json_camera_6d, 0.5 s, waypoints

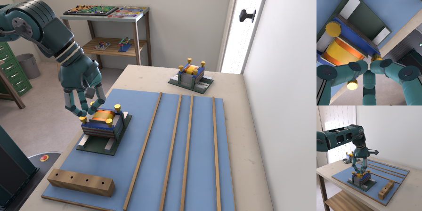R -203 12 520, -11 77 63, -99 -7 -9, 4, tips 0 -11 152, 9 5 152, -8 5 152. Base. Camera 455, -3 -77 -64
{"arm": {"position": [-0.203, 0.012, 0.520], "rotation": [0.019, 0.640, -0.768, -0.994, -0.074, -0.086], "gripper": 0.004, "thumb": [0.000, -0.011, 0.152], "index": [0.009, 0.005, 0.152], "middle": [-0.008, 0.005, 0.152]}, "base": [0.000, 0.000, 0.000]}

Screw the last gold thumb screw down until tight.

{"arm": {"position": [-0.204, 0.009, 0.517], "rotation": [0.019, 0.640, -0.768, -0.994, -0.074, -0.086], "gripper": 0.033, "thumb": [0.000, -0.025, 0.153], "index": [0.022, 0.013, 0.153], "middle": [-0.022, 0.013, 0.152]}, "base": [0.000, 0.000, 0.000]}
